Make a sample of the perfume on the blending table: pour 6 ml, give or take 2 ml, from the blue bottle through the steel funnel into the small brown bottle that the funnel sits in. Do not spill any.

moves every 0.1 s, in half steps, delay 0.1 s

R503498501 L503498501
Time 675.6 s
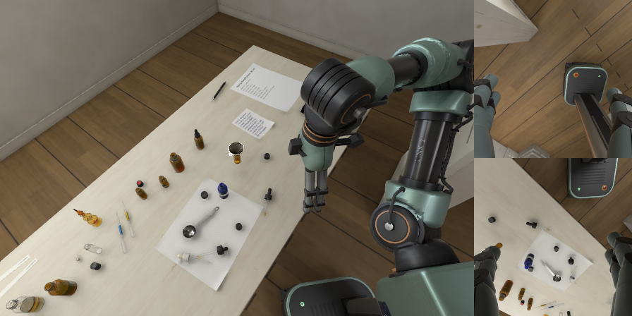C558 R529621309500600500513500401126t500425646i512574647m488574647e597583345 L514646123500600500487500599126t500575645i512426647m488426647e590565120

R502496499 L503496501
R502490499e500492500 L502490499e500492500
R504482498e501484502 L502482499e501484497
R504474500e499476503 L502474499e499474498
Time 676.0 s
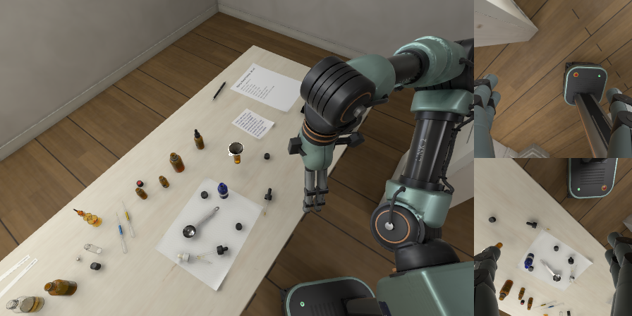C558 R529620309500600500513500401126t500425646i512574647m488574647e597583344 L514644123500600500487500599126t500575645i512426647m488426647e590565120

R503466501e499468503 L504466500e500466500
R503456501e500460500 L503456501e500458500
R502450499e503452497 L503450501e501454502
R504444498e506444489 L502442499e502452504
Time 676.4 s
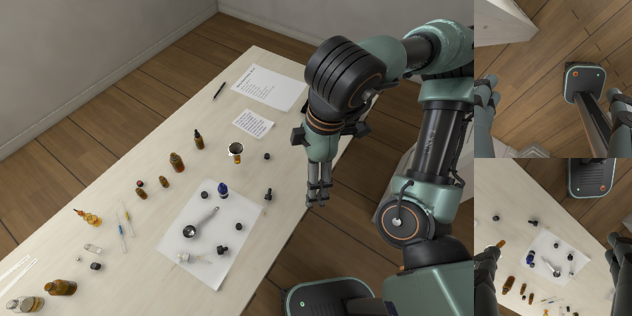C558 R529612309500600500513500401126t500425646i512574647m488574647e597576345 L514637124500600500487500599126t500575645i512426647m488426647e590558120

R504448498e505448491 L504446498e503454503
R503454501e501456497 L504454498e500458500
R503456501e500458500 L503458501e500458500
R503456501e500458500 L503458501e500458500
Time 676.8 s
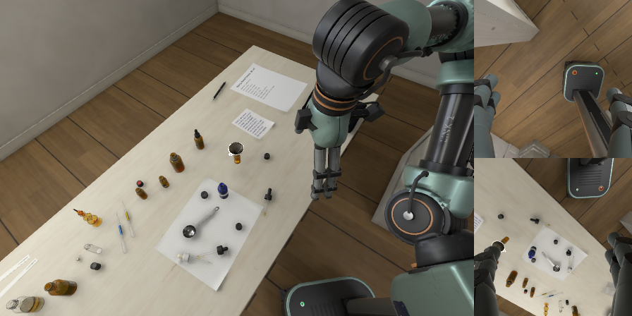C558 R529602309500600500513500401126t500425646i512574647m488574647e598565343 L514626123500600500487500599126t500575645i512426647m488426647e591548121

R503454501e502454499 L503454501e500456500
R502456499e499458503 L502456499e499458498
R504456498e500458500 L502456499e500458500
R504456498e500458500 L502456499e500458500
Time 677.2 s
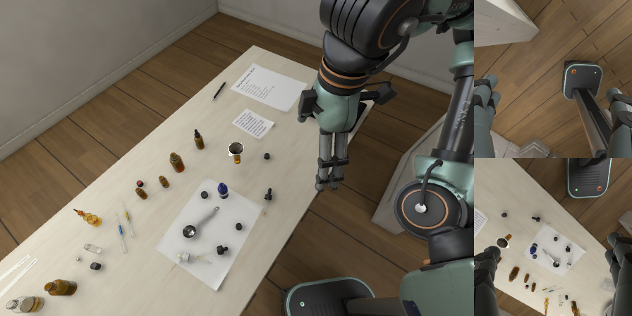C558 R529593309500600500513500401126t500425646i512574647m488574647e598556343 L514618123500600500487500599126t500575645i512426647m488426647e591539121

R503458501e499460503 L503456501e500458500
R503460501e497462503 L504460500e501460497
R503456501e500458500 L503456501e502458499
R503454501e502456499 L502454499e500456500
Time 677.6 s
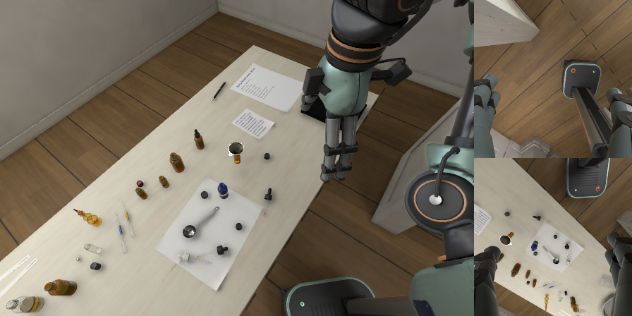C558 R529584309500600500513500401126t500425646i512574647m488574647e598548343 L514609123500600500487500599126t500575645i512426647m488426647e591531121

R504456498e500458500 L502456499e500456500
R504456498e500458500 L504456500e500458500
R502456499e500458500 L504456500e502458499
R503454501e500456500 L503454501e500456500
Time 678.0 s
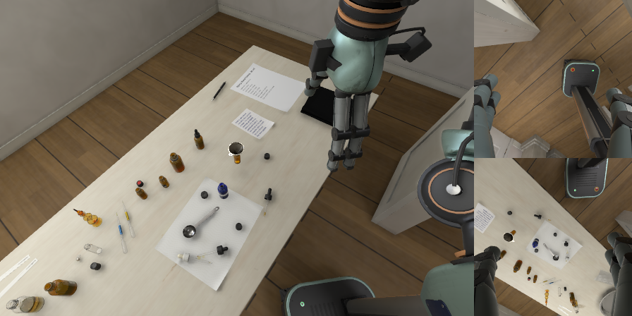C558 R529576309500600500513500401126t500425646i512574647m488574647e598539343 L514601123500600500487500599126t500575645i512426647m488426647e591522121

R504454500e500456500 L503456501e500456500
R504454500e500456500 L502454499e500456500
R503454501e500456500 L504454498e502456499
R502458499e499460503 L504456498e500458500
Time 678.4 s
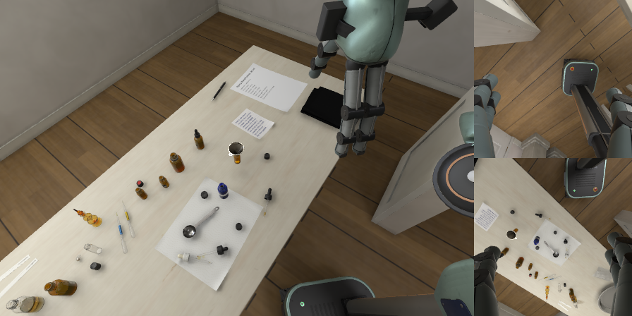C558 R529566309500600500513500401126t500425646i512574647m488574647e598529343 L514591123500600500487500599126t500575645i512426647m488426647e591512121

R502456499e500458500 L503456501e500458500
R504458500e499460503 L503458501e500458500
R504456500e500458500 L503456501e500456500
R504456500e500458500 L504456500e499458498
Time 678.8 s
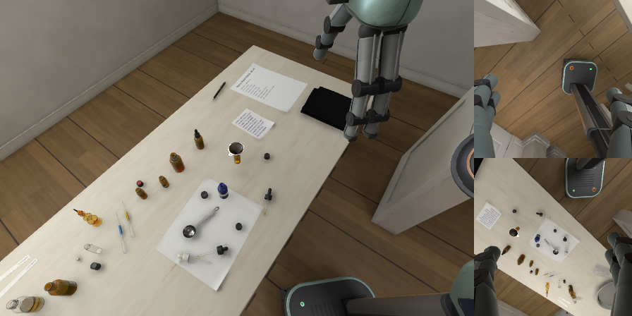C558 R529557309500600500513500401126t500425646i512574647m488574647e598521343 L514582123500600500487500599126t500575645i512426647m488426647e591504121

R503456501e500456500 L504456498e500456500
R503458501e499460503 L504460498e499458498
R504464498e497466508 L503464501e498460496
R504470498e494472511 L503470501e498464494
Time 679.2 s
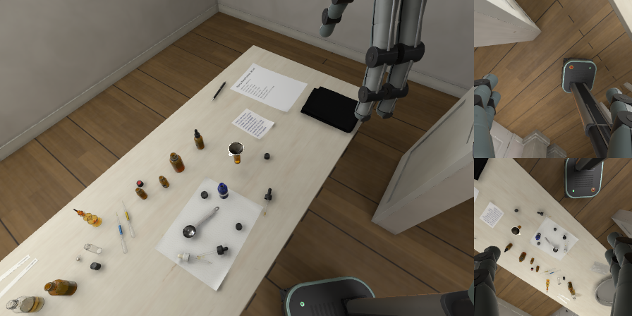C558 R529549309500600500513500401126t500425646i512574647m488574647e597512343 L514574123500600500487500599126t500575645i512426647m488426647e591495121

R503480501e495482509 L503478501e498476496
R503490501e499492503 Le500490500
hold
hold
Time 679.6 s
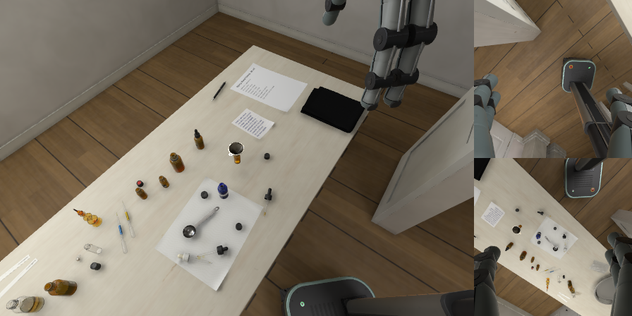C558 R529546309500600500513500401126t500425646i512574647m488574647e597508345 L514570124500600500487500599126t500575645i512426647m488426647e590490120

R502496499498500501500t500501500i500499500m500499500
R492500497489496496500t500509500i500491500m500491500
R482508493481494491500t500512500i500488500m500488500
R468516492470492487500t500511500i500489500m500489500
R459522492461490484500t500508499i500490499m500490499
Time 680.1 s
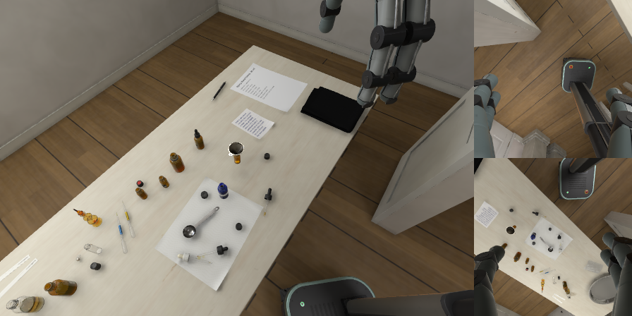C558 R527546308503600493515492401115t500433646i512565647m488565647e593510347 L514570123500600500487500599126t500575645i512426647m488426647e590490120

R450532489447488479500t500506500i500489500m500489500
R444540487441488475500t500506500i500489500m500489500
R444550487439492474500t500506500i500488500m500488500
R446556486437496475500t500507500i500489500m500489500
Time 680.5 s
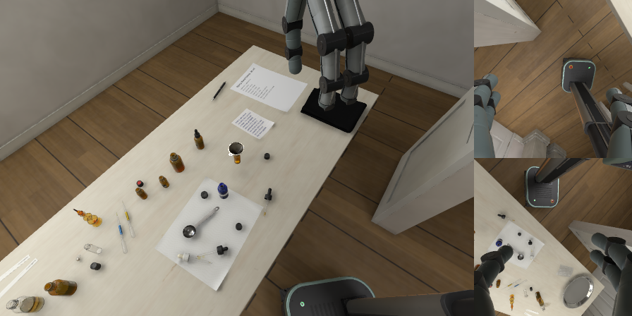C558 R517553305519590460519457412093t500442646i512553647m488553647e576524356 L514570124500600500487500599126t500575645i512426647m488426647e590490120

R452560484436500478500t500508500i500496500m500496500
R456562484437506480500t500508500i500495500m500495500
R461566484439510481500t500509500i500496500m500496500e464622507
R466564487444512483500t500501500i500499500m500499500e485572500
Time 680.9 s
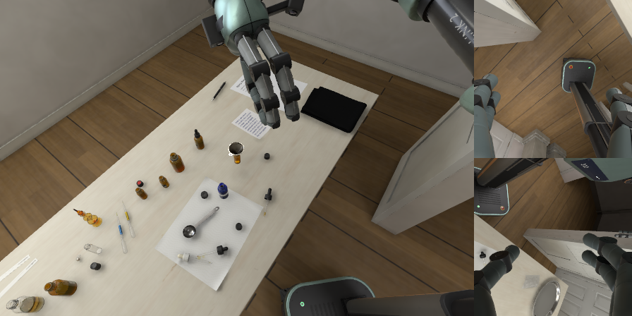C558 R506565302532558425508420441076t500451646i512544647m488544647e563548361 L514570124500600500487500599126t500575645i512426647m488426647e591490120

R472562490445516485500t500507499i500492499m500492499e496532500
R472566490443522485500t500501500i500499500m500499500
R473568492444528487500t500504500
R473570492442534488500
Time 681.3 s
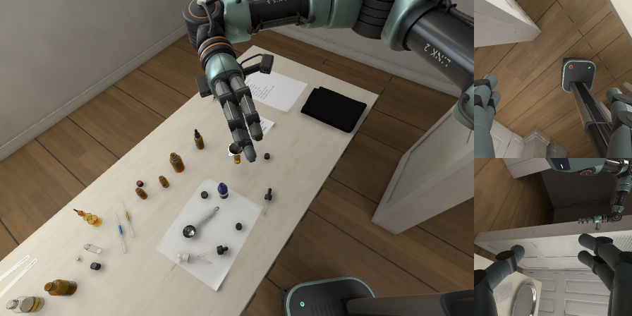C558 R499576299529524407495404474065t500456645i512539646m488539646e562562361 L514570124500600500487500599126t500575645i512426647m488426647e591489120

R475570498444540487500i500501500m500501500
R477568501447544488500
R478564505451548487500
R480560509455550487500
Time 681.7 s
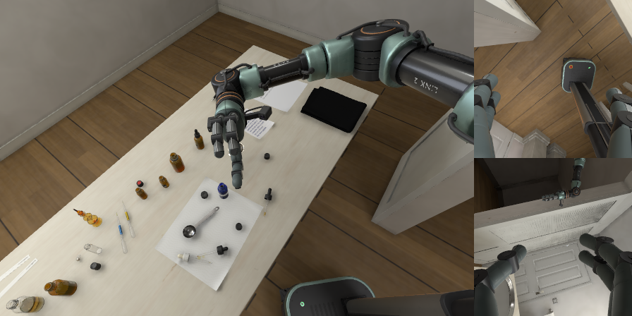C558 R491591299500477403484404522064t500458646i512540647m488540647e568583358 L514570124500600500487500599126t500575645i512426647m488426647e590489120

R482562514457554486500
R486560517459556485500
R488558523462556484500
R492558527463556481500
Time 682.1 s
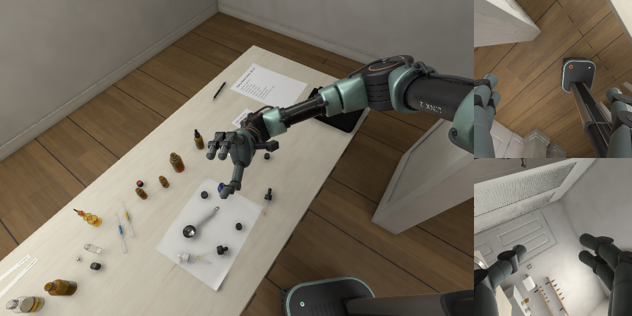C558 R486604302463450421491418556064t500458646i512540647m488540647e580599351 L514570124500600500487500599126t500575645i512426647m488426647e590489120

R496556530465556480500
R498560531464556478500
R503558531464554477500
R507560532462554473500
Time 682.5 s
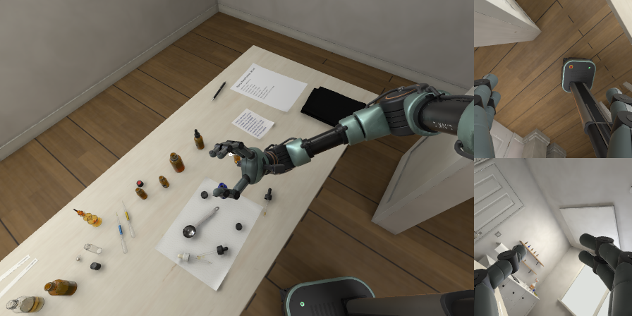C558 R484616309431442458508436576064t500458646i512540647m488540647e593610341 L514570124500600500487500599126t500575645i512426647m488426647e590489120

R511560530462552473500
R514562527462550473500
R516562521458548473500
R519564518455546472500
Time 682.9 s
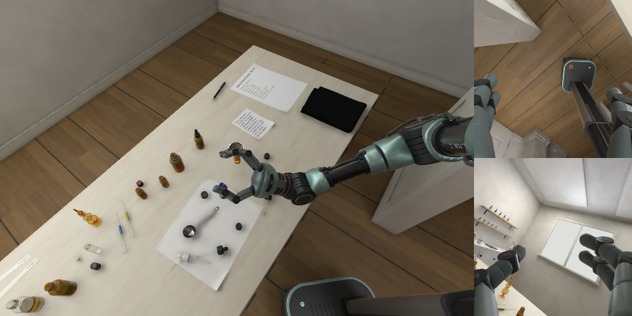C558 R485629317413451503528455585064t500458646i512540647m488540647e604619326 L514570123500600500487500599126t500575645i512426647m488426647e590489120

R518562512453542472500
R517562508449540474500
R514564503448540475500
R512568497445538474500
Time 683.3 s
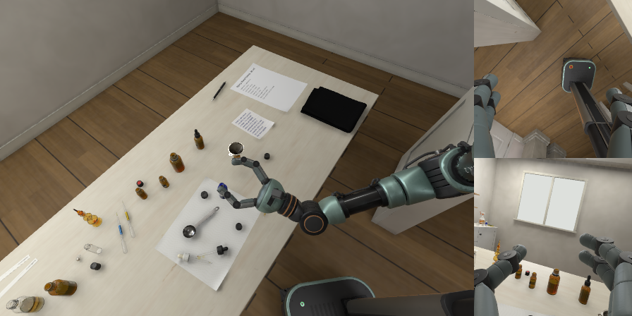C558 R488643321413477543548477584064t500458646i512540647m488540647e611625308 L514570123500600500487500599126t500575645i512426647m488426647e590489120

R507572491444534472500
R503578488445532469500
R501578487451528469500
R500576485459522470500
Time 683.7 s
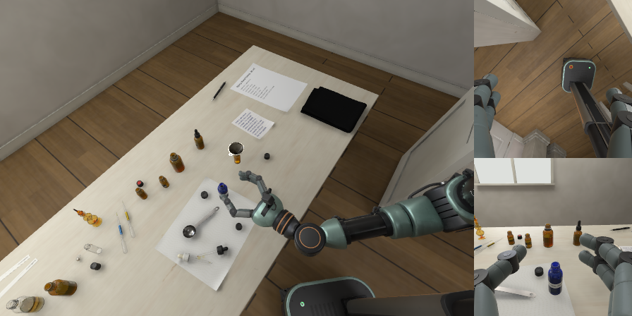C558 R490657320424510564564495576064t500458646i512540647m488540647e609630292 L514570123500600500487500599126t500575645i512426647m488426647e590489120

R500564489466516473500
R501546493477510477500
R503526497487504484500
R504510500493502494500
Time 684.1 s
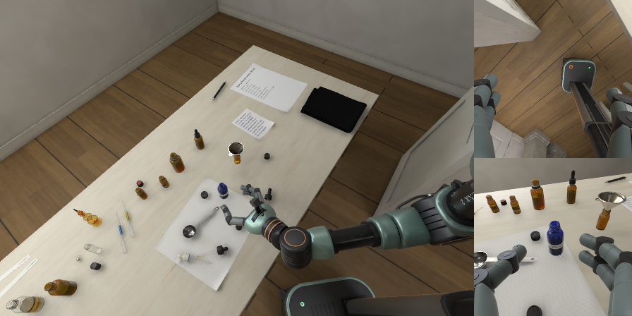C558 R490673317440543567575500566064t500458646i512540647m488540647e602633288 L514570123500600500487500599126t500575645i512426647m488426647e590489120

hold
hold
hold
hold
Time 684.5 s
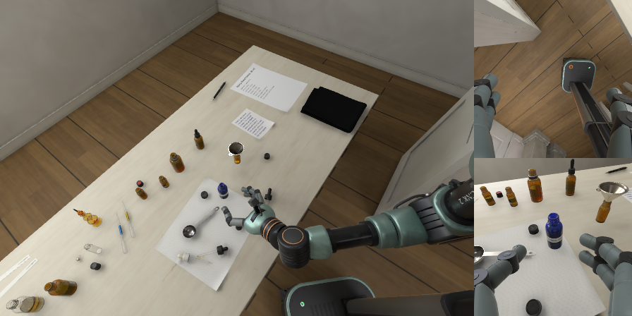C558 R490675317442547567576500566064t500458646i512540647m488540647e601633288 L514570123500600500487500599126t500575645i512426647m488426647e590489120

hold
R502498504
hold
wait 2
R499504507t500505500i500495500m500495500
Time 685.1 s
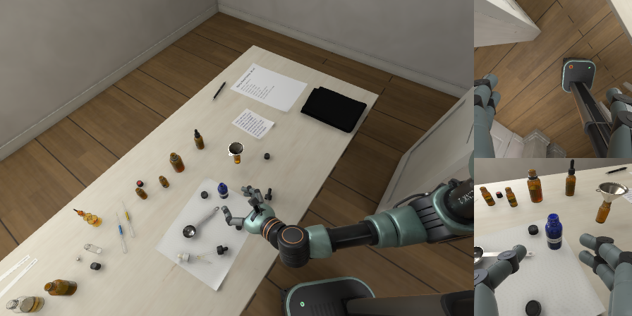C558 R490675317442547567576500566064t500458646i512540647m488540647e601633289 L514570123500600500487500599126t500575645i512426647m488426647e590489120

R491510515
R484516522t500501500i500499500m500499500
R476524530t500508499i500494499m500494499
R470530537t500501500i500499500m500499500
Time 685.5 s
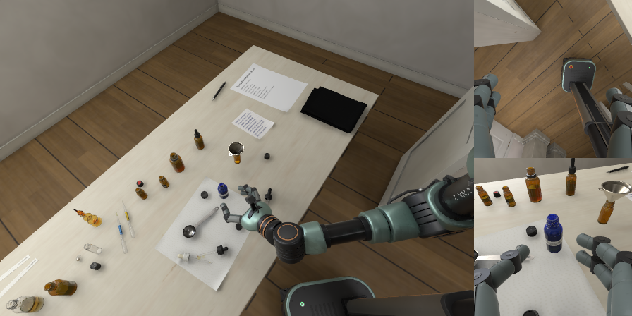C558 R488678320442547567576500566057t500462646i512537647m488537647e599633291 L514570123500600500487500599126t500575645i512426647m488426647e590489120

R467534540t500508498i500494499m500494499
R471530539t500498500i500501500m500501500
R477524532
R485518522
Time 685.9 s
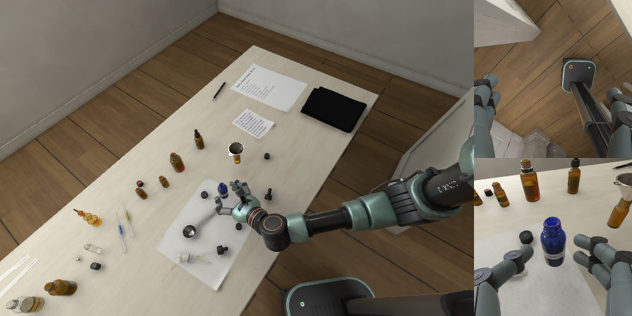C558 R481684328442547567576500565049t500467645i512533646m488533646e591634298 L514570123500600500487500599126t500575645i512426647m488426647e590489120

R491510515
R497504508
R499500503
hold
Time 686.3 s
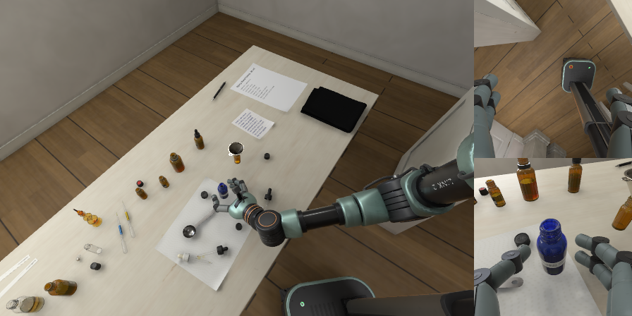C558 R479687331442547567576500565053t500464645i512535646m488535646e588634300 L514570123500600500487500599126t500575645i512426647m488426647e590489120

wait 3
R502498499
hold
R502498499
hold
hold
Rt500508500i500492500m500492500
Rt500512500i500488500m500488500
Rt500512500i500488500m500488500
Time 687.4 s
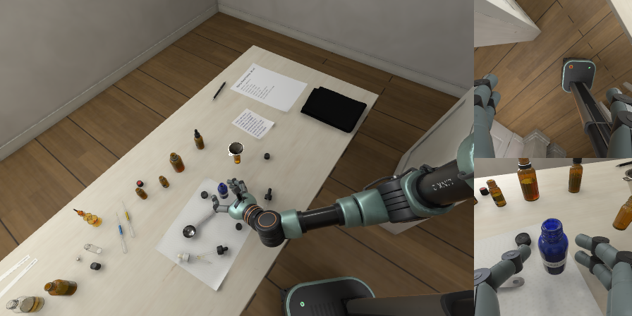C558 R479687330442547567576500566051t500465645i512534646m488534646e588634300 L514570123500600500487500599126t500575645i512426647m488426647e590489120

Rt500511500i500489500m500489500
Rt500506498i500496499m500496499
Rt500512495i500492497m500491497
Rt500520491i500487495m500485494
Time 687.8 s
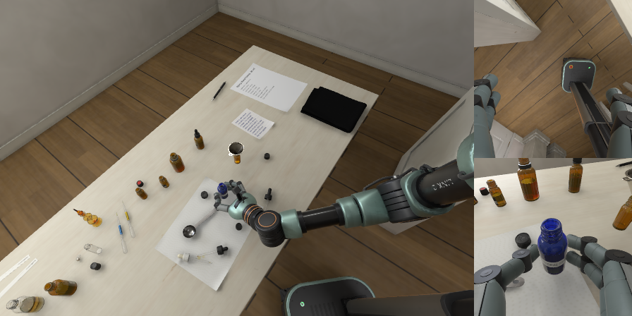C558 R479687330442547567576500566029t500477646i512522647m488523647e588634300 L514570123500600500487500599126t500575645i512426647m488426647e590489120

Rt500520492i500485495m500483494
R503492501i500485495m500482494
R503478501t500519493
R510460509503502497500i500485495
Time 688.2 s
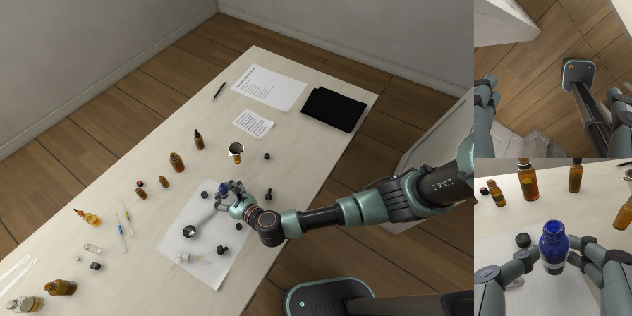C558 R479687330442547567576500566025t500479644i512521646m488523646e588634300 L514570123500600500487500599126t500575645i512426647m488426647e590489120

R524446520509504492500
R540446533513506484500
R555458541515510474500
R560476543515512469500
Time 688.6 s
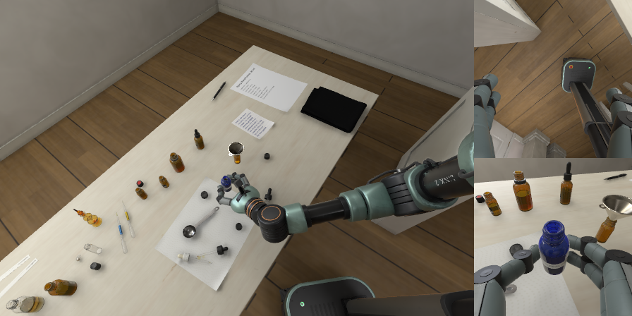C558 R483677334447547570577492564025t500479644i512521646m488523646e591633304 L514570123500600500487500599126t500575645i512426647m488426647e590489120

R562488543513512466500
R560494542511512465500
R558494542510510463500
R552490545511510465500
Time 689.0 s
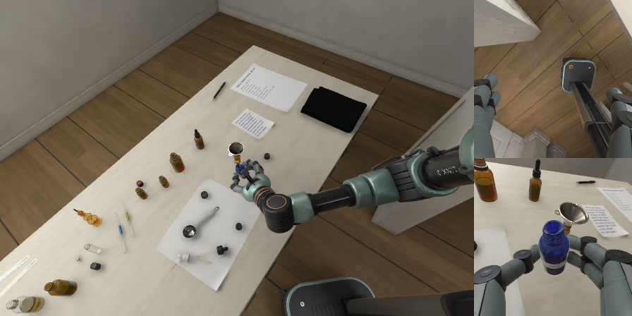C558 R494674342462550578577471557025t500479644i512521646m488523646e594630311 L514570123500600500487500599126t500575645i512426647m488426647e590489120

R549486548513508464500
R540480552513508464500
R531478556511508465500
R519480559509506466500
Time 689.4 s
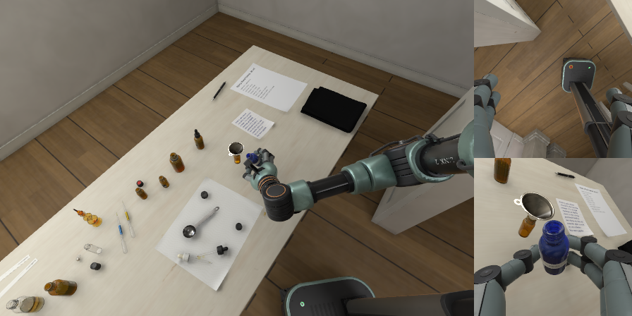C558 R506671353482551584568445548025t500479644i512521646m488523646e593626320 L514570123500600500487500599126t500575645i512426647m488426647e590489120

R510486559508506468500
R504492549505504476500
R500496535502504484500
R501496522500502491500 L504498498
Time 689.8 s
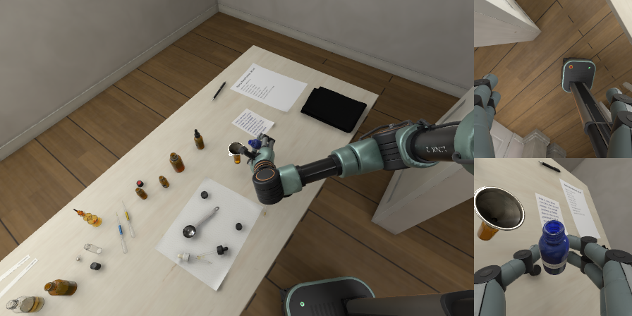C558 R509669363495549587557430543025t500479644i512521646m488523646e587622328 L514570124500600500487500599126t500575645i512426647m488426647e590489120

hold
hold
hold
hold
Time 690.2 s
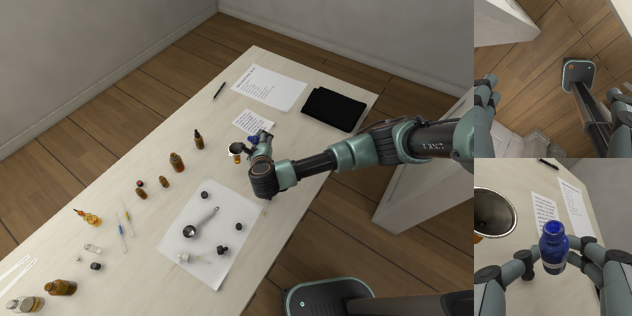C558 R509668367499549587554427542025t500479644i512521646m488523646e586621330 L514570123500600500487500599126t500575645i512426647m488426647e590489120

hold
hold
hold
R503498501
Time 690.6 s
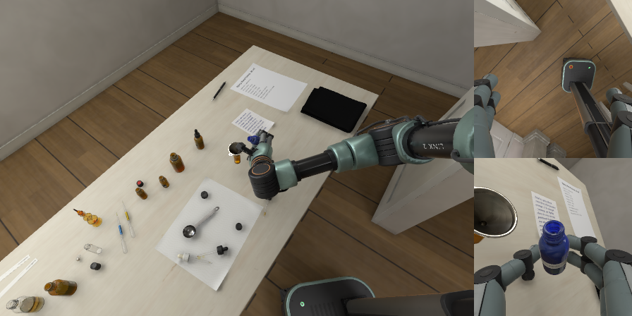C558 R509668367499549587554427542025t500479644i512521646m488523646e586621329 L514570123500600500487500599126t500575645i512426647m488426647e590489120

hold
hold
hold
hold
